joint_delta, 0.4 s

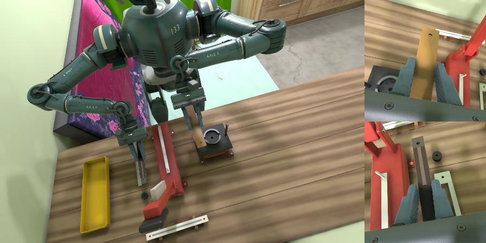R joints 87 61 -104 132 30 -70 -94, 474 -220 125, 72 -1 -69, -1 -100 1, 21. L joints 104 22 -93 119 53 -92 -83, 478 25 259, 75 -1 -66, -1 -100 0, 30. Torso joints 412. Base. Camera 782 -27 803, -52 2 -85, 25 96 -13

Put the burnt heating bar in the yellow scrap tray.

R502627470422510673386491 L500500499500499500501492 B500500500
